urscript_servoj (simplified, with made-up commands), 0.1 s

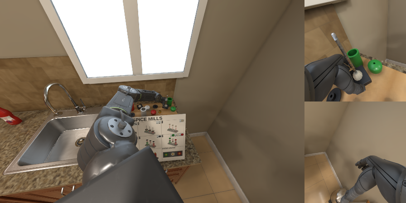R joints -8 133 43 118 112 -68 54, 429 -199 1472, 0 0 -100, 100 0 0, 81, tips 13 -10 103, 18 89 104, 3 90 105, -11 90 102, -24 88 86. L joints 48 65 -79 53 93 -17 31, 546 567 983, 20 -27 -94, -79 -62 0, 30, tips 13 -10 105, 12 -69 105, 5 -38 53, -8 -34 48, -18 -35 43. Torso joints 941. Base. Head 58 42. Camera 98 73 1618, 39 63 -67, 85 -53 0
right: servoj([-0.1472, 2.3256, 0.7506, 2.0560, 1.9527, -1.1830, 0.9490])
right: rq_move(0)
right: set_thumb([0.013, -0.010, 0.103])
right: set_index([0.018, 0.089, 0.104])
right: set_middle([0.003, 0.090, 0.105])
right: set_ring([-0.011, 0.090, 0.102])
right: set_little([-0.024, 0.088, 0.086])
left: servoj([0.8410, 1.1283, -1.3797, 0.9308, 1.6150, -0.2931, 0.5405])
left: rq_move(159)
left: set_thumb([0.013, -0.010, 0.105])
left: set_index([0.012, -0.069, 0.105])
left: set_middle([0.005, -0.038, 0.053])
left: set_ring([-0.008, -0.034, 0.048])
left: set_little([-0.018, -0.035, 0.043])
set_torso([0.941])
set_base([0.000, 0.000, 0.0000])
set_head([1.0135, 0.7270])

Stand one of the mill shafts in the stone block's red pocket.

right: servoj([-0.1484, 2.3261, 0.7503, 2.0549, 1.9520, -1.1822, 0.9486])
left: servoj([0.6848, 1.1907, -1.1765, 1.0118, 1.9611, -0.3602, -0.0183])
left: rq_move(207)
left: set_thumb([0.015, -0.036, 0.100])
left: set_index([0.015, -0.044, 0.100])
left: set_ring([-0.008, -0.035, 0.047])
